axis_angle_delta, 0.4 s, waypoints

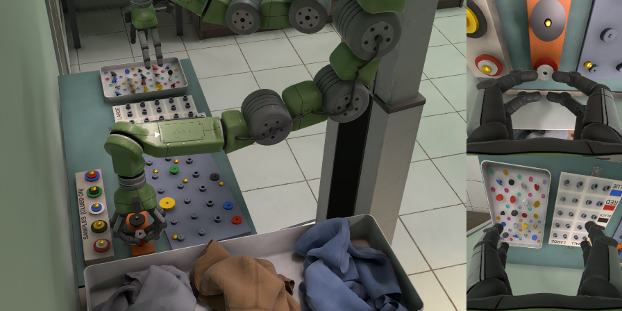R 395 -418 164, 0 0 -100, 0 100 0, 126, tips 18 -74 147, 18 74 147, -18 74 147, -18 -74 147. L 597 174 43, 2 21 -98, -99 13 0, 19, tips 18 18 131, 18 -17 131, -18 -12 129, -18 12 129. Base. Camera 803 1208 1174, -30 -70 -65, -92 38 0

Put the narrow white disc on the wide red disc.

right position: 0.0 0.0 0.0; ring: 0.0 0.0 0.0
left position: 0.0 0.0 -0.8; rotation: -0.28 -0.96 -0.09 0.1; gripper: 1.9; thumb: 0.0 0.0 0.0; middle: 0.0 0.0 0.0; ring: 0.0 0.0 0.0
base: 0.0 0.0 0.0
